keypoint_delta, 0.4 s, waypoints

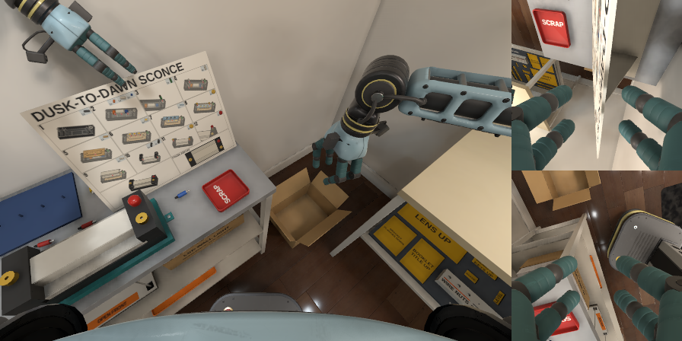R 174 411 287, -10 99 -4, 34 0 -94, 34, tips 19 -25 131, 19 25 131, -19 25 131, -19 -25 130. L -303 267 456, 52 85 4, -58 32 75, 43, tips 19 30 131, 19 -30 131, -19 -29 131, -19 30 130. Base. Head 0 55. Camera 1363, 0 82 57, 100 0 0

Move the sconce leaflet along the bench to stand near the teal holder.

R500500500502500496499500504t500500500i500500500m500500500r500500500 L507445474486501519493509510t500500500i500500500m500500500r500500500 B500500500
